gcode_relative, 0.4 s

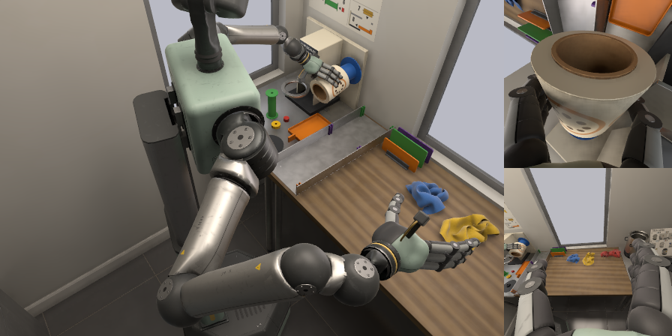R 321 -551 674, 90 32 -29, 33 -94 -3, 126, tips 0 -75 145, 23 74 147, 0 74 147, -23 74 147. L 653 457 217, 64 -32 -70, -21 80 -56, 111, tips 0 66 146, 23 -64 149, 0 -63 148, -23 -62 148. Base. Camera -100 -846 1317, 18 64 -75, 95 -32 -4

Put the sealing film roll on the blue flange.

T2 G91 G1 X0.8 Y-1.1 Z3.0 A10.8 B5.6 C-0.4 S96.6
